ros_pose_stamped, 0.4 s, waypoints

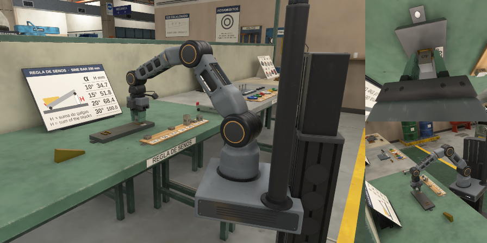R 537 -193 45, 0 0 -100, -93 36 0, 34. Base. Camera 27 886 363, 25 -93 -27, -96 -26 0
pose: {position: {x: 0.5374, y: -0.1925, z: 0.0455}, orientation: {x: -0.567, y: 0.824, z: 0.001, w: 0.001}}
gripper: {position: 0.0341}
base: {forward: 0.0000, left: 0.0000, turn_left: 0.000}

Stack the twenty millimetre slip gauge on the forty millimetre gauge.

pose: {position: {x: 0.5358, y: -0.1933, z: 0.0519}, orientation: {x: -0.567, y: 0.824, z: 0.000, w: 0.001}}
gripper: {position: 0.0437}
base: {forward: 0.0001, left: 0.0000, turn_left: 0.000}
